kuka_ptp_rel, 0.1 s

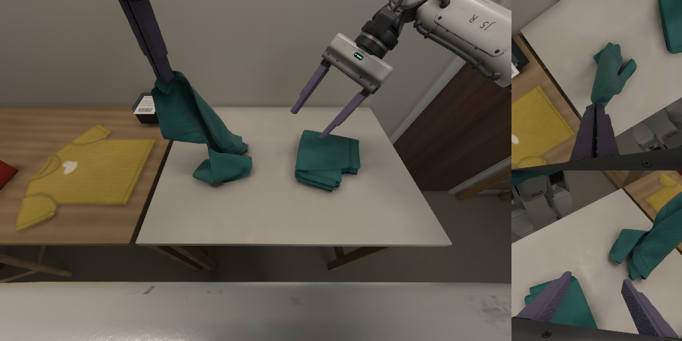R joints 90 38 -77 75 -62 93 -94, 501 -134 1000, -21 49 -85, 74 65 20, 86. L joints 115 30 -88 75 -72 109 -157, 505 182 1115, 0 0 -100, -42 -91 0, 3. Torso joints 332. Base. Head 0 54. Camera 143 0 1290, 58 0 -81, 0 -100 0

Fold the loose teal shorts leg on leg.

R: PTP_REL {A1 -1.06, A2 1.19, A3 0.51, A4 0.72, A5 1.33, A6 -1.37, A7 1.79}
R: GRIP(82.0)
L: PTP_REL {A1 0.99, A2 -1.04, A3 -0.42, A4 -1.36, A5 0.80, A6 0.57, A7 0.04}
L: GRIP(0.4)
SET_torso({t1 1.3})
